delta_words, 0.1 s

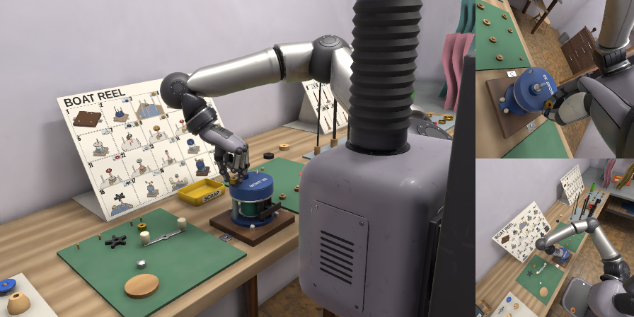R -25 319 748, 0 100 0, 94 0 -34, 6, tips 12 26 104, 13 52 105, 6 38 52, -8 36 47. Base. Camera 429, -2 35 94, 100 5 0

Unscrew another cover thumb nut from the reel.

R away 1 tipaway 0 open 1t500499500i500502500m500500500r500500500 B500500500
